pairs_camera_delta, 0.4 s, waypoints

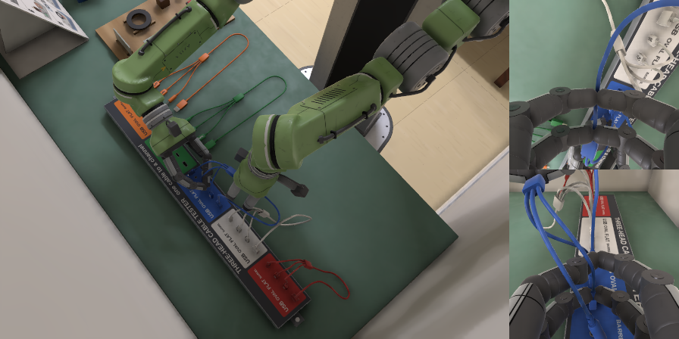R -109 27 961, 55 82 12, -77 56 -29, 0, tips 18 0 146, 18 8 147, -18 6 146, -18 -9 144. L -12 31 901, -19 28 94, -50 80 -34, 0, tips 18 8 131, 18 -5 132, -18 -7 132, -18 7 132. Base. Camera 980, 6 -36 -93

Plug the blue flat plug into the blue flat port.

R: position x=-1 y=+0 z=+0 rotation rx=-0.1 ry=-0.1 rz=+0.0 thumb thumb_x=+0 thumb_y=+42 thumb_z=-39 index index_x=+0 index_y=-55 index_z=-61 middle middle_x=+0 middle_y=-52 middle_z=-56 ring ring_x=+0 ring_y=+51 ring_z=-50 | L: position x=+0 y=+0 z=+0 rotation rx=+0.0 ry=+0.0 rz=+0.1 thumb thumb_x=+0 thumb_y=-13 thumb_z=-9 index index_x=+0 index_y=+18 index_z=-14 middle middle_x=+0 middle_y=+20 middle_z=-14 ring ring_x=+0 ring_y=-18 ring_z=-13 | base forward=+0 left=+0 turn_left=+0.0
